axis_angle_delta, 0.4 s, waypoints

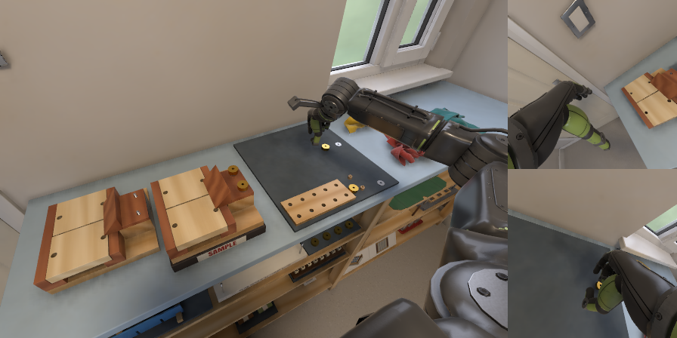R 551 -474 83, 0 -1 -100, 89 -45 0, 18, tips 17 24 106, 17 70 108, 6 43 74, -10 40 66, -21 39 60. L 479 330 318, 0 0 -100, -100 0 0, 96, tips 15 12 123, 21 -106 124, 4 -106 125, -13 -107 122, -28 -104 102. Base. Camera 96 -38 518, 65 -33 -69, -45 -89 0

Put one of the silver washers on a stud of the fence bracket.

right position: 0.1 -12.9 -4.4; rotation: 0.05 0.01 -1.00 2.6; gripper: 1.8; thumb: 0.0 0.0 0.0; index: 0.0 0.0 0.0; middle: 0.0 0.0 0.1; ring: 0.0 0.0 0.1; little: 0.0 0.0 -0.1
left position: 0.0 0.0 0.0; thumb: 0.0 -0.1 0.0
base: 0.0 0.0 0.0
